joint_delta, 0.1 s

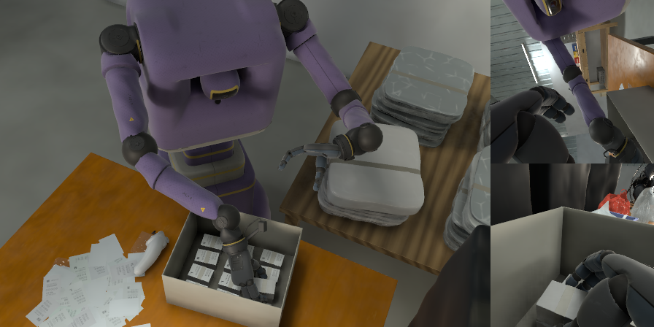R joints 78 8 -83 48 34 -42 101, 748 -58 56, 26 48 -84, 88 -48 0, 47, tips 17 9 105, 26 72 106, 7 72 106. L joints 57 24 -25 84 108 -76 -114, 581 96 253, 51 -72 -46, 68 67 -29, 83, tips 17 11 104, 26 -92 107, 7 -92 107. Torso joints 271. Camera 1302 -337 1244, -61 24 -75, 33 94 3

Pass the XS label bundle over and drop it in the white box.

R502504501508501495500510t500495500i500505500m500505500 Lt500500500i500500500m500500500
